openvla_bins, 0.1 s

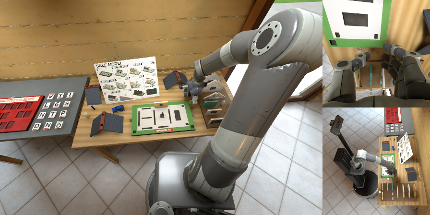R 201 -66 879, -2 47 88, -10 -88 46, 31, tips 0 -28 176, 30 26 178, 0 26 178, -30 26 178. Base. Head 1 57. Camera 811, 0 -55 -83

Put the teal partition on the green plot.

149 128 129 127 129 128 52 128 128 128 128 128 128 128 128 128 128 128 128 128 128 128 128 128
